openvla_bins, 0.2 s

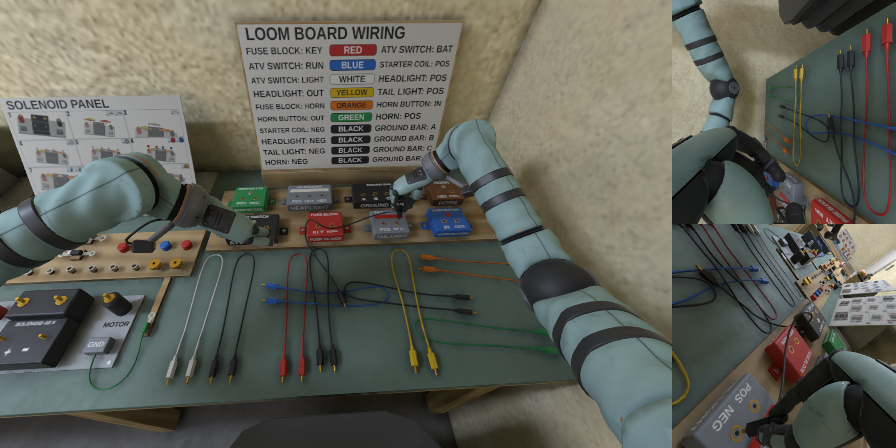R 152 -38 641, -1 59 81, -100 4 -4, 2, tips 13 28 105, 14 47 106, 5 38 52. L -142 21 488, 20 17 96, -93 -28 25, 12, tips 14 -22 91, 14 -57 91, 5 -36 62. Base. Head -3 43. Camera 545, 0 -67 -74

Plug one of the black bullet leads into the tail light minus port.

128 130 131 128 128 128 0 128 128 128 128 128 128 128 128 128 128 128 128 128 128 128 39 128 128 128 128 128 128 128 128 128 128 128 128 128 128
